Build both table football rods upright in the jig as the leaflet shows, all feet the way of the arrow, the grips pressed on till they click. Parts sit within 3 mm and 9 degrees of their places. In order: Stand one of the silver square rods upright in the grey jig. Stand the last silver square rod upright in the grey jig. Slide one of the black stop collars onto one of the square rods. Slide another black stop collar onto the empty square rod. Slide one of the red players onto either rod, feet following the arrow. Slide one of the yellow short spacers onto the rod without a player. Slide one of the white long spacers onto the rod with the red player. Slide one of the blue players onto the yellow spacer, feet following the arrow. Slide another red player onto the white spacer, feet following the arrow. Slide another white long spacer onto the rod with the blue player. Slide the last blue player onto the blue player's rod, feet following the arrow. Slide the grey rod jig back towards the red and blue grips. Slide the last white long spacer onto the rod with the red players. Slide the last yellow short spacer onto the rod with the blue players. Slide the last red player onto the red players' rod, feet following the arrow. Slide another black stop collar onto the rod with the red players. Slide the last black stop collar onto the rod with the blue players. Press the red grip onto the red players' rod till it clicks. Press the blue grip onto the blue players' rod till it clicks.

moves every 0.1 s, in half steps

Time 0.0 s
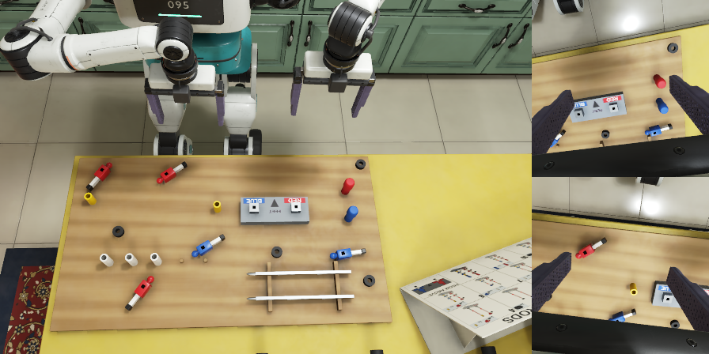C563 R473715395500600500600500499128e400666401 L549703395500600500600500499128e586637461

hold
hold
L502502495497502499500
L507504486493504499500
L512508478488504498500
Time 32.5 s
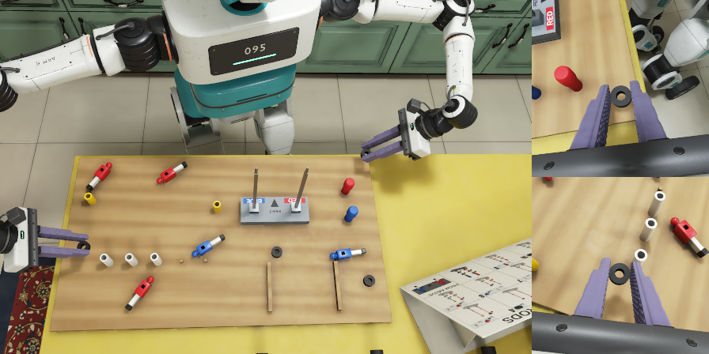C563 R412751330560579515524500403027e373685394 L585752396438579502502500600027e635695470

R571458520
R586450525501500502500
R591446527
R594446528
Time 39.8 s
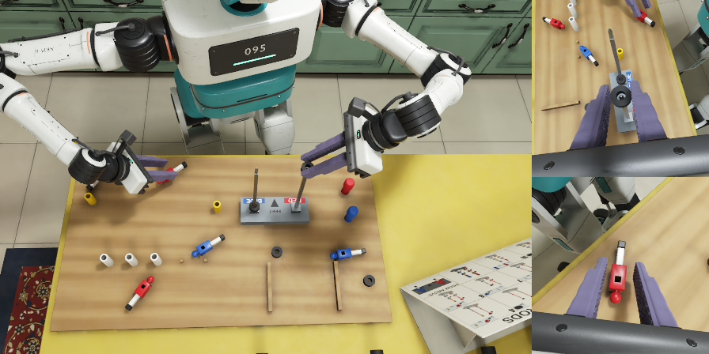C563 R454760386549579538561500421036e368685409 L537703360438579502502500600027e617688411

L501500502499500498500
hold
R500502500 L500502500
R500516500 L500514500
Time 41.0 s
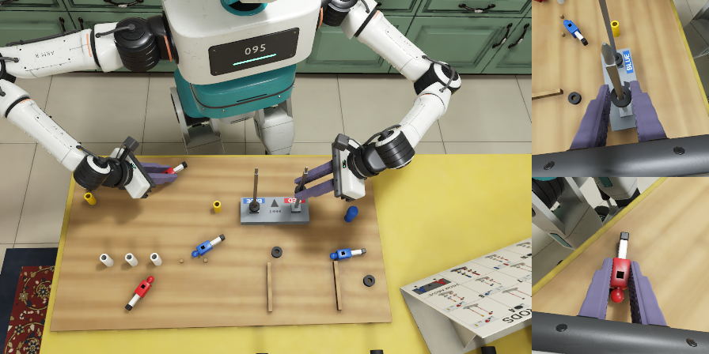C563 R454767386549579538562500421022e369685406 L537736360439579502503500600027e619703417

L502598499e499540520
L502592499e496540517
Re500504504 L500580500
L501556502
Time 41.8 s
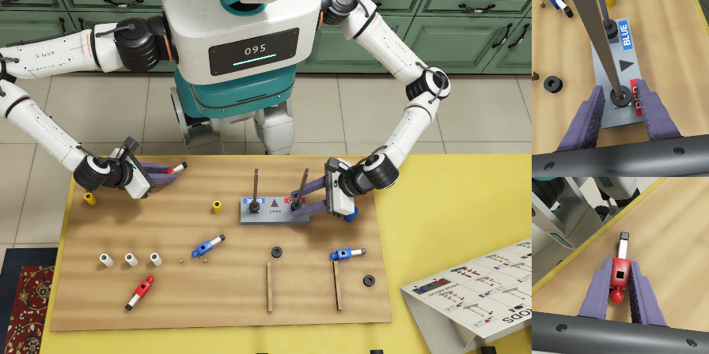C563 R454767386549579538562500421022e369686406 L537758360438579502502500600044e618713422

hold
hold
R500496500 L502496499
R500470500 L515478500
R500444500 L532458500
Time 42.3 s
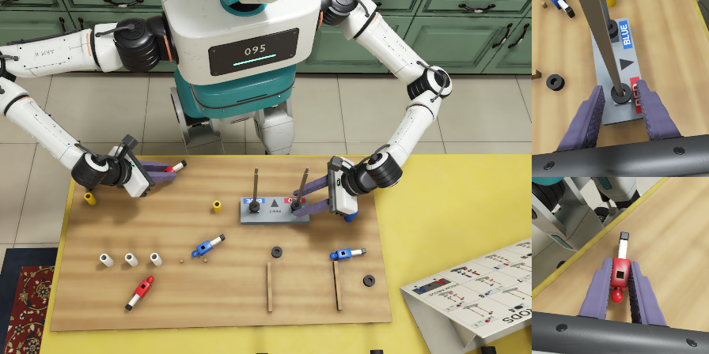C563 R454763386549579538561500421022e369686407 L539755360439579501502500600044e619712422

R500432500 L539450499
R500436500 L536454498
R500462500e500508511 L522472500
hold
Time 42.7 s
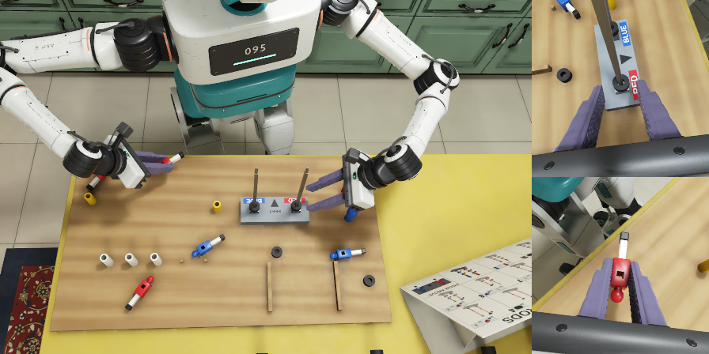C563 R454752386549579538561500421022e368686411 L545747360439579501502500600044e622708424

hold
hold
R519484499500494500500 L509496505501496502500
R540466497500488500500 L518490512499490503500
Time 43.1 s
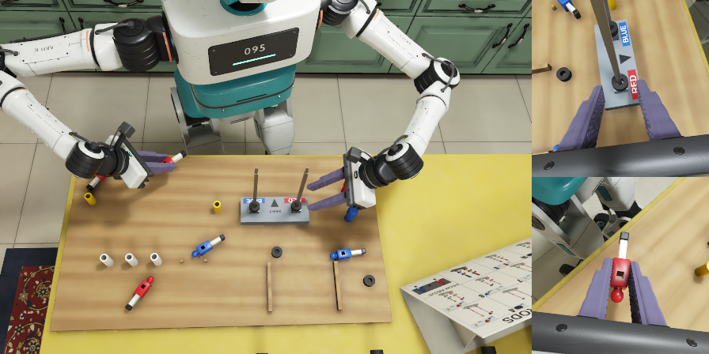C563 R457750385547579539564500423022e368686409 L546746360438578500500500600044e622707425

R559452495502480499500 L527484517500484504500
R570442497501476497500 L535478522500482506500
R578438500501476497500 L543474526499478509500
R580438504501476497500e559470396 L546472528499476509500
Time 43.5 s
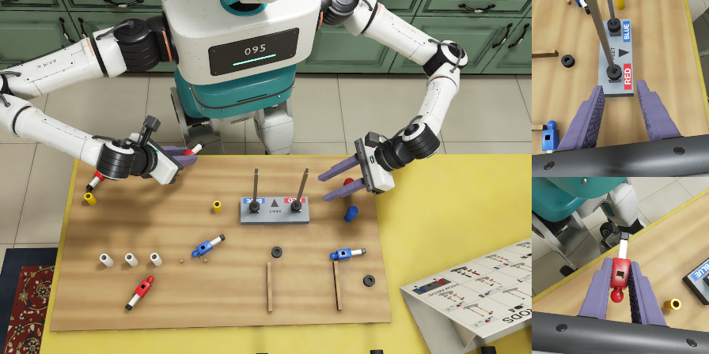C563 R472737385540578548577500436022e376683388 L555741365435575490485500599044e629706437

R581438503501476497500e572462397 L544474527499478507500
R581438501501476497500e580456406 L538478523499480507500
R582440499499476498500e589456416 L529482518499484507500
R581442497500478500500e594464424 L522486512500488504500
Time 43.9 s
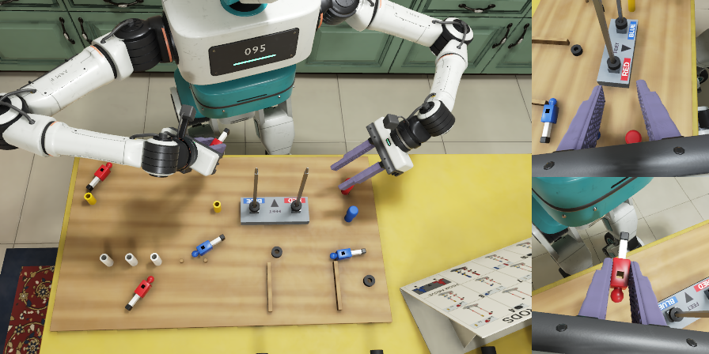C563 R490724385530578554587500451022e394674366 L562736370434572479471500596044e634702452

R582442490500478500500e604462433 L511492506
R583444485499476498500
R580446480499476498500
R581446475499476498500
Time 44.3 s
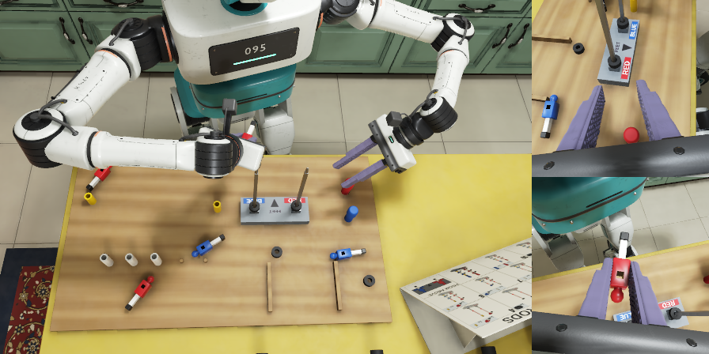C563 R508712381519578559595501468022e418666353 L563736371434572479469500595044e634700454

R580448469499476498500
R581452465497476499500
R578456459497476499500e624478496
R576460454498476501500e627478510
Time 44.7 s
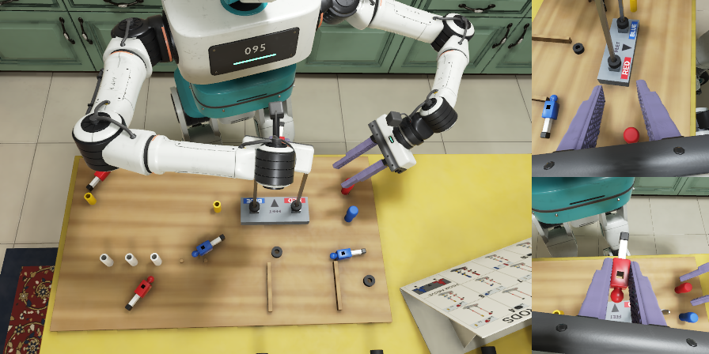C563 R525701373508579561599500487022e445661350 L563736371434572479469500595044e634700454

R571468451500478500500
R563478453499480498500
R547492461497484499500
R530506473498490501500
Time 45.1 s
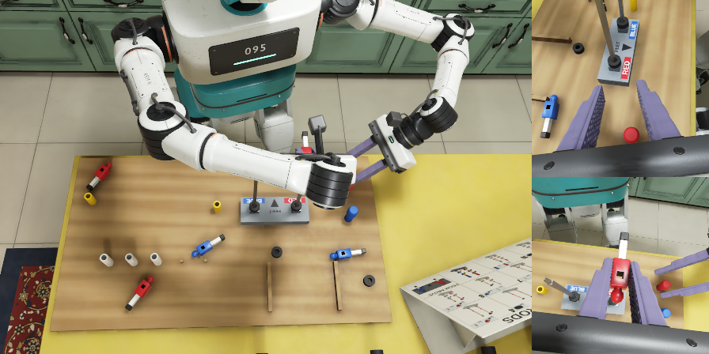C563 R538697364499578562600500501022e471660355 L563736371434572479469500595044e634700454

R515518483498496501500
R503524492 L500500500
R499524498
R499520498
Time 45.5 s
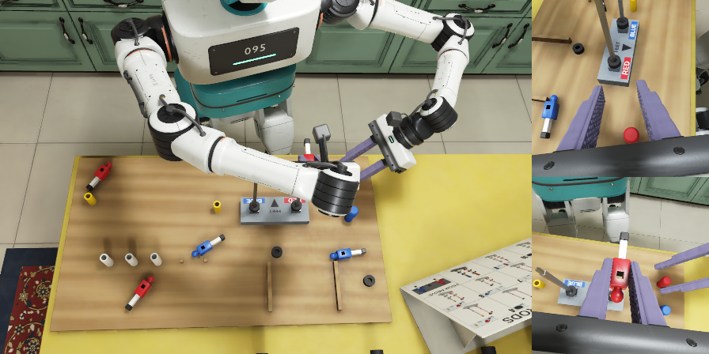C563 R539701363498579561600500502022e475662356 L563736371434572479470500595044e634700454

R499512498
hold
R500502500
hold
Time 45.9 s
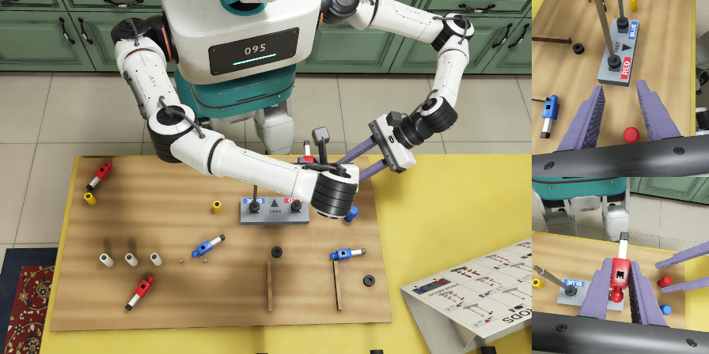C563 R539703363498579561600500502022e474663355 L563736371434572479470500595044e634700454

R500500500
hold
R500506500
R500520500
R499542498
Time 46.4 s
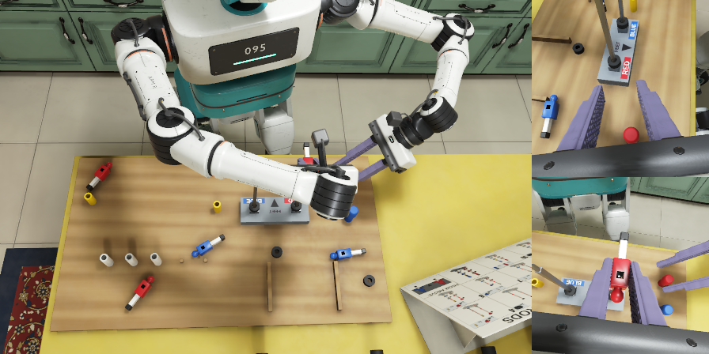C563 R539706363498579561600500502022e474664355 L563736371434572479469500595044e634700454

R499564498
R500584500
R500600500e488542487
R500608500e494546490
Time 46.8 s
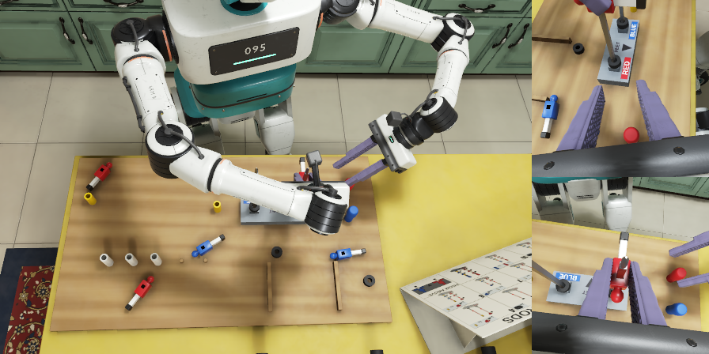C563 R539725363498579562600500502022e471672352 L563736371434572479469500595044e634700454

R500610500e497550493
R500608500
R500602500
R502586499
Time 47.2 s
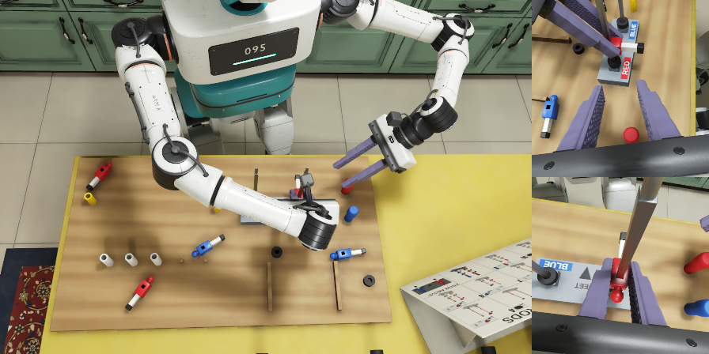C563 R539748363498579562600500502022e471684351 L563736371434572479469500595044e634700454

R502560499
R499532498499500498517
R500512500
hold
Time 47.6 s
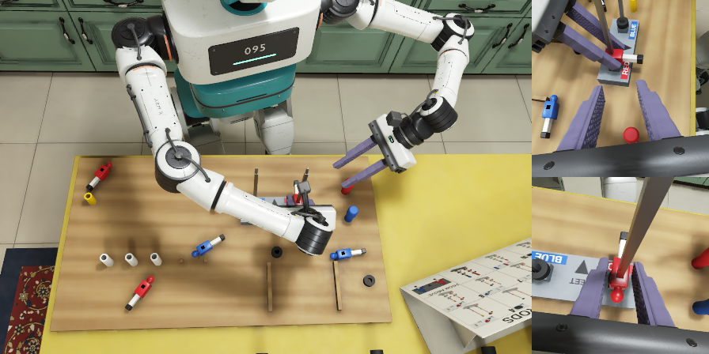C563 R539754363499579562600499502039e472689352 L563736371434572479470500595044e634700454

hold
hold
hold
R499478483 L490480502501508502503
R501456465500500500508 L476460505499516503500
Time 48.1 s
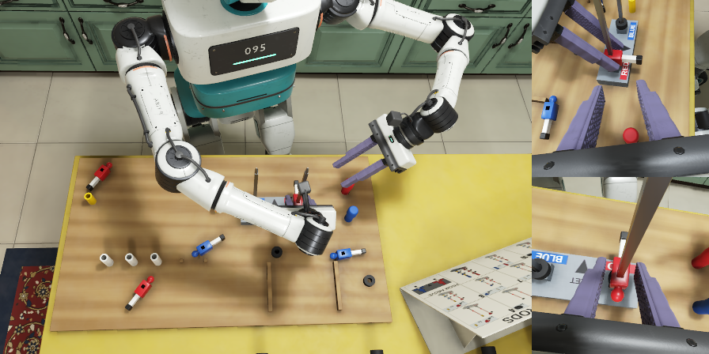C563 R539753362499579562600500502039e472688352 L562734371433571480472500596044e634700453

R501446456 L456444514500522500500
R496448458500502500500 L438438523501524497500
R478462463501508502500 L423448529500520496500
R458482467501518502500 L414464533501514491500
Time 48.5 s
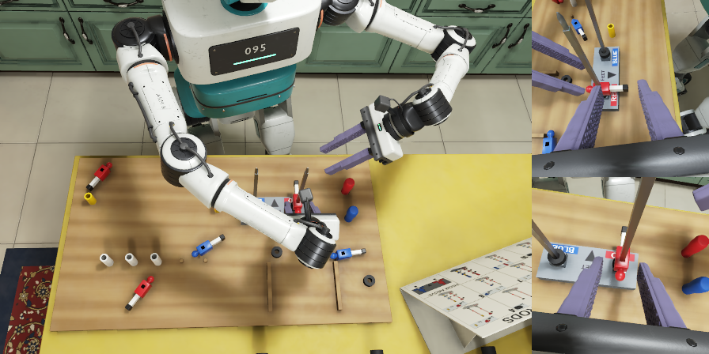C563 R537742353500579562600500500047e474683352 L550722375432572491487500599047e632699442

R434498467500528500500e393486466 L409486531502504488500e486484445
R416504465499534498500 L405504526501492487500
R408508466500536500500 L405518517504482488500
R406512465501538502500 L408528508504472490500
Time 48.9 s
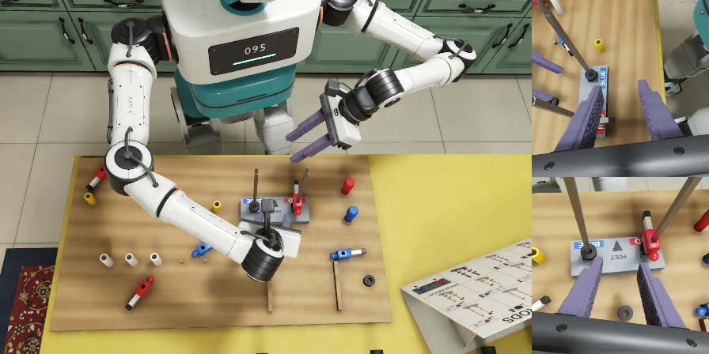C563 R523742346513579560598500479047e448681346 L532722381439578491485500599047e627696428

R404514466500538500500 L410536496502464490500
R403514469500536500500 L410542485501458493500
R403512469500534500500e391498525 L415548477502450495500
R403512469503534501500e399500533 L422552467501444497500
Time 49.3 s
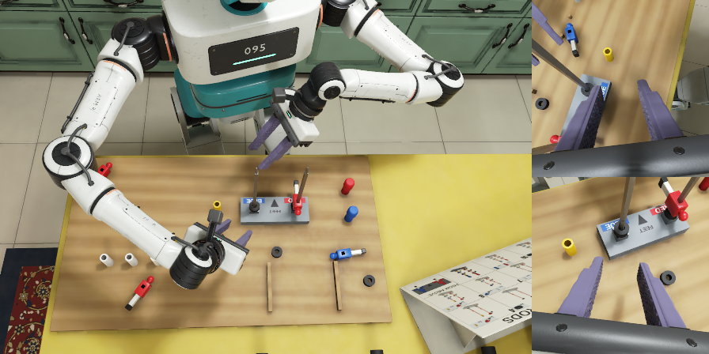C563 R499746338531579553586500450047e421682350 L510732379451583474454500589047e614696409

R404512471502534499500e404502540 L427552459498442501500
R402514471500534500500 L430554451497440503500
R402512471501534502500 L437556446495438504500
R401512474501534502500 L444554443493438505500
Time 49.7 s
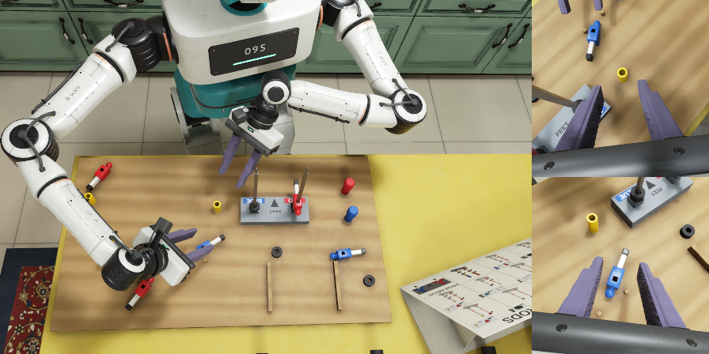C563 R477748332544579543570500428047e400683360 L494743369466582454420500560047e591702394

R401514476500532500500 L456550447493444505500
R407516478500530500500 L470548454493456503487
R423516482501526502500 L484546467494470502500
R443512487501518502500 L493542483498484501500
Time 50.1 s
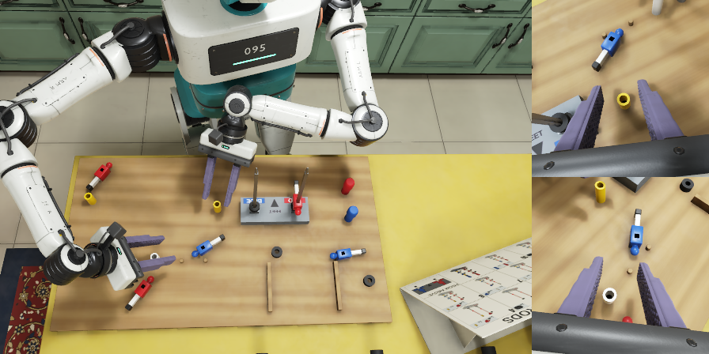C563 R457752327553579532552500414047e388685371 L486754359481579442405500531041e574709390

R469508493500510500500 L500526494
L501510497500498500500
hold
hold
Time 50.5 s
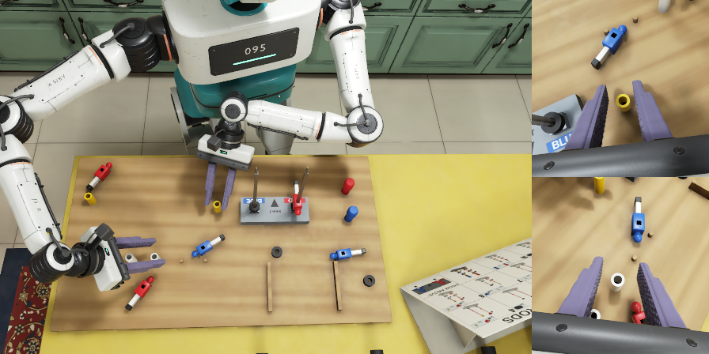C563 R453753326555578529548500412047e386685373 L486757358483579441404500528034e572711391

hold
hold
R500516500500500500488 L500526500
R498534501e504500494 L498548501
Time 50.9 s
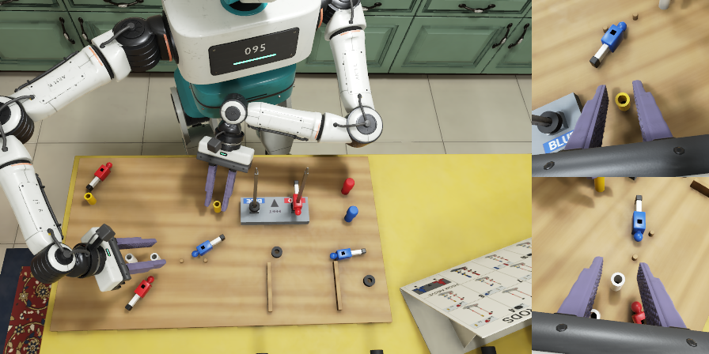C563 R453755326554579530548500412047e386685373 L486761358483579441404500528034e573712391

R498546501 L498550501
R500546500498500501500 L500536500
R500540500 L502520499
R500526500 L500506500
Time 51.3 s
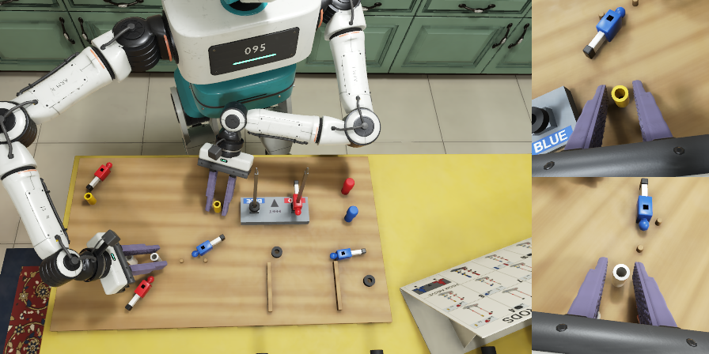C563 R453764326554579529548500412035e387687372 L486767358483579441404500528034e573715393

R500512500500500500500
L500500500
hold
R500500500500500500466 L500500500500500500466
hold
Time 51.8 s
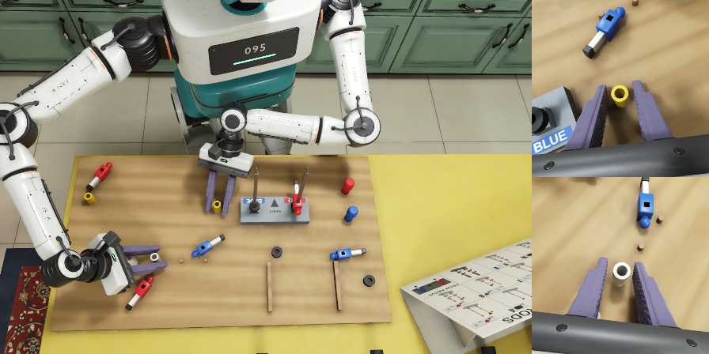C563 R453765326554579529548500412035e387687371 L486767358483579441404500528034e573715393

hold
hold
hold
hold
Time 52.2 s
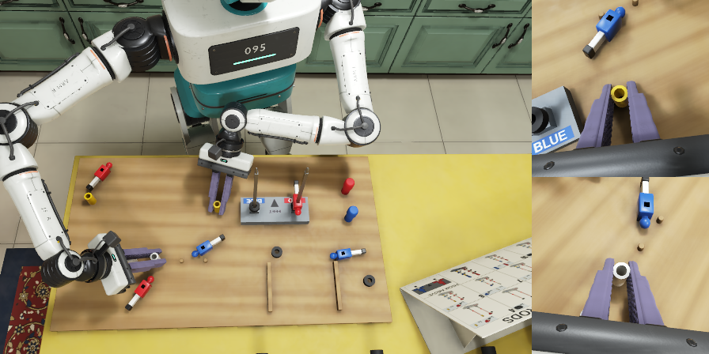C563 R453765326554579529548500412018e387687371 L486767358483579441404500528019e573715393

R500494500 L500496500
R500470500 L500470500
R500444500 L500444500
R500434500 L500434500
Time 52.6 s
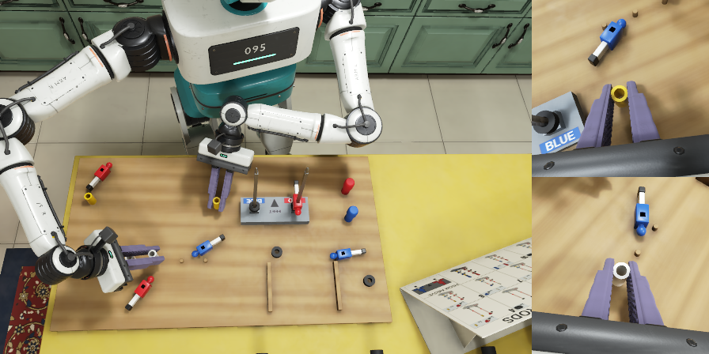C563 R453757326554579529548500412018e386686373 L486759358482579441404500528019e573713392

R500436500 L500438500
R500462500 L500462500
R500488500 L500486500
hold
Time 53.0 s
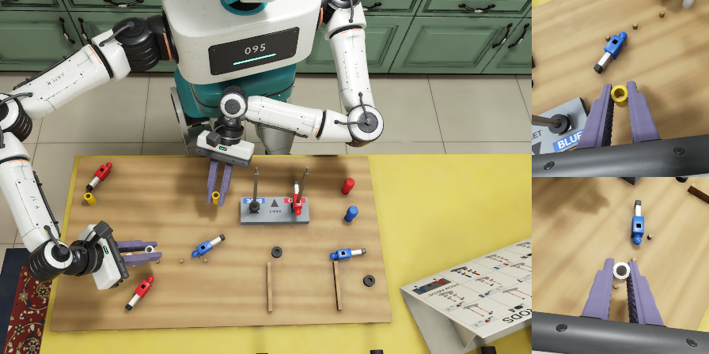C563 R453750326554579529548500412018e385684374 L486752358483579441404500528019e572709390

hold
L498474501
L498442501
R500500500 L498416501500498500500e487430479
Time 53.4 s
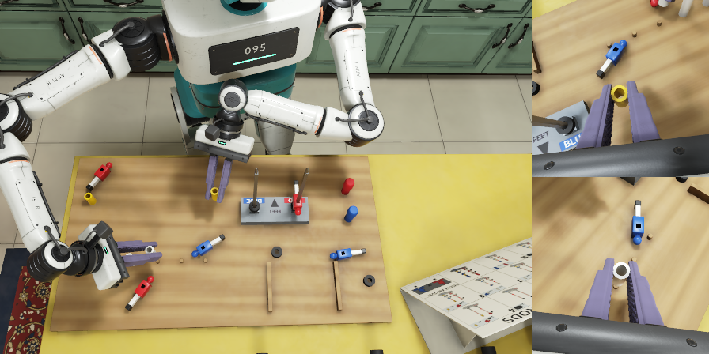C563 R453750326554579529548500412018e385684374 L486744359482579441404500528019e571706389

L502400499e489412479
L506392498e500404485
L514392497e508416492
Re500496500 L526396496500502500500e525416503
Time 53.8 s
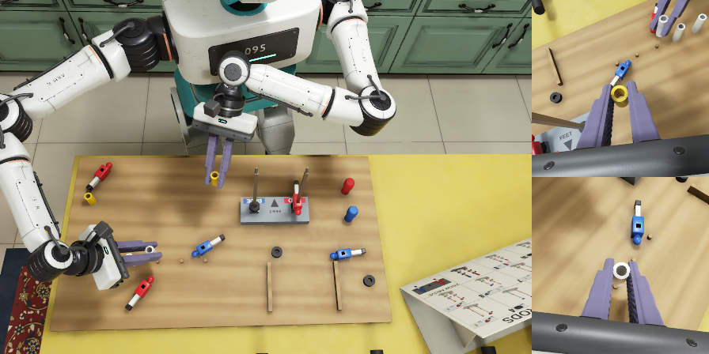C563 R453750326554579529548500412018e385684374 L488720358483579441404500528019e571687386

L537400496e541420509
L552404496499502498500e550430516
L563416496e560436525
L569432493e566452529
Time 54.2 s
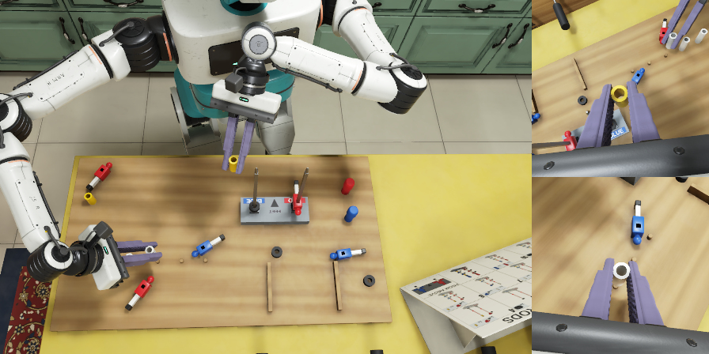C563 R453750326554579529548500412018e385684373 L500700357482578441404500529019e582671389

L568452496e559476528
L553482498e547500520
L535506496500498500500e531508513
L516520498e518512506
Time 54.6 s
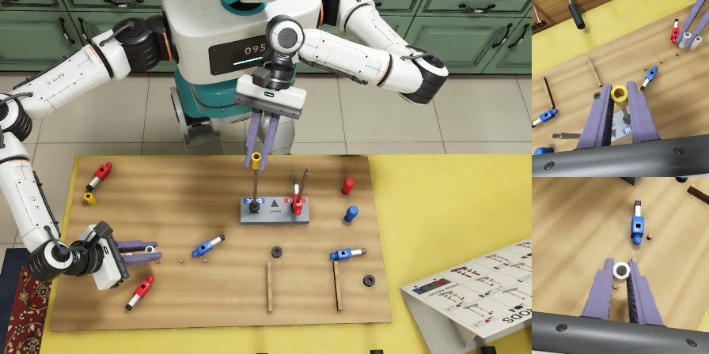C563 R453750326554579529548500412018e385683374 L510697356483578441404500528019e592669394

L504524500
L500524500
L500520500
L502514499
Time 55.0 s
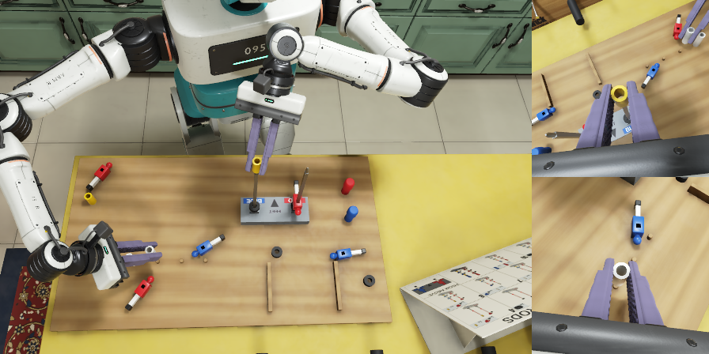C563 R453750326554579529548500412018e385683373 L510702356483579441404500528019e594672394

hold
hold
hold
L500514500
L499534498
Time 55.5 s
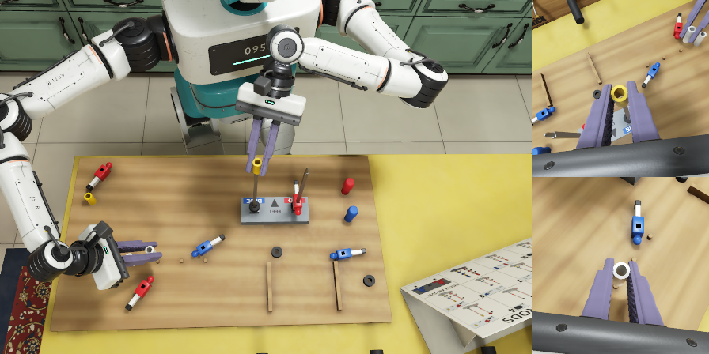C563 R453750326554579529548500412018e385683373 L511704356483579441404500528019e594673394

L499556498
L500576500
L501594502
L501606502
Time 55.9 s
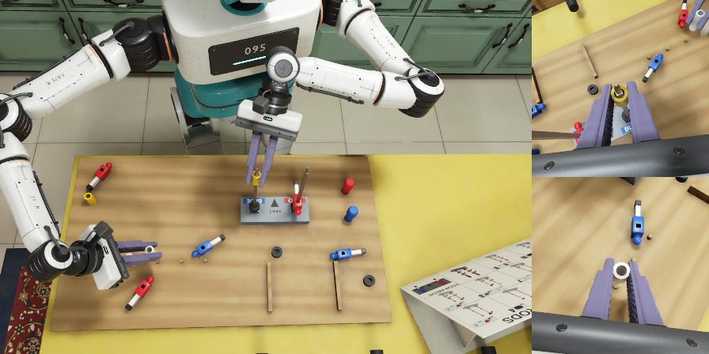C563 R453750326554579529548500412018e385683373 L511720356483579441404500528019e596682394

L500610500
L500610500
L500604500
L501594502
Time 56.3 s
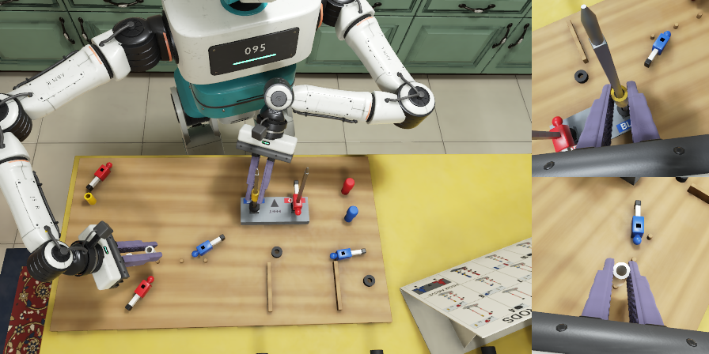C563 R453750326554579529548500412018e385683374 L510744356483579441404500528019e597696396

L501570502
L500542500500500500517
L500518500
L500506500e502496499
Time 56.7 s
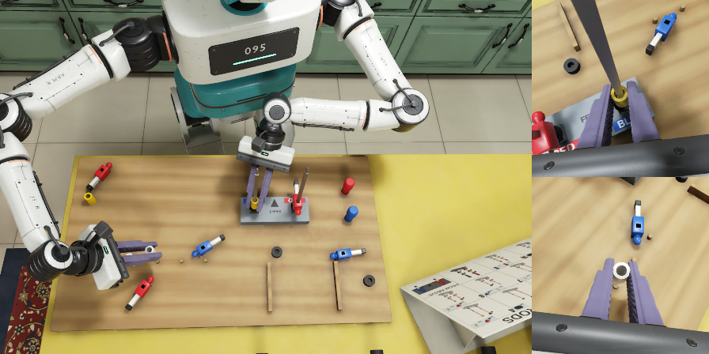C563 R453750326554579529548500412018e385683374 L510754356483578440404500528019e597703398

hold
hold
hold
hold
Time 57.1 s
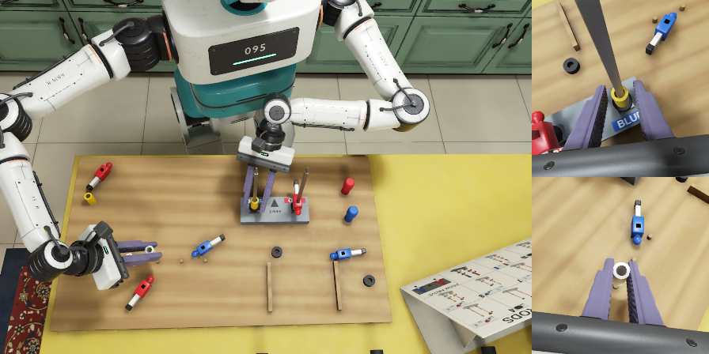C563 R453750326554579529548500412018e385683373 L510754356483579441404500528036e597702397

hold
R520484502500496500500 L504480516
R543466504499490503500 L508460531500500500509
R561450507497484503500 L511448537
